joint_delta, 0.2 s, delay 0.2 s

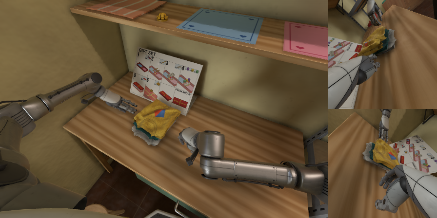R joints 45 35 -84 123 13 -72 54, 473 4 62, 9 -13 -99, 68 73 -3, 40, tips 14 22 134, 25 79 135, 7 79 135, -11 79 132. L joints 30 60 -36 79 101 -64 -82, 609 447 26, 15 5 -99, -11 99 3, 36, tips 30 -105 101, 29 -154 105, 4 -159 118, -19 -156 105. Torso joints 801. Base. Head 16 49. Camera 131 23 696, 63 18 -75, 28 -96 0

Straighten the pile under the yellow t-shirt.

R494502497495494502499499t500500500i500501500m500501500 L509493495490495494494502t500500500i500499500m500493492r500500501 B500500500 E500500
